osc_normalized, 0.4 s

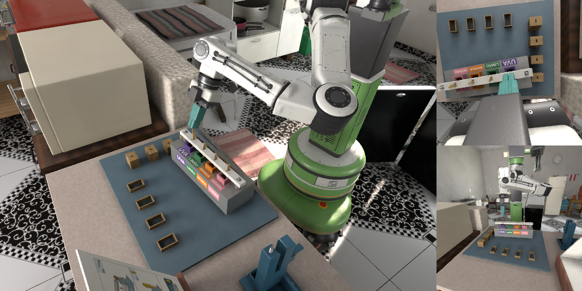R 726 -108 173, 40 -3 -92, -7 -100 0, 1. Base. Camera 1174 464 724, -52 -54 -66, -74 68 3

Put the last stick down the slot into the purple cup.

[0.002, -0.003, -0.204, 0.000, 0.000, 0.000, 0.50, 0.000, 0.000, 0.000]
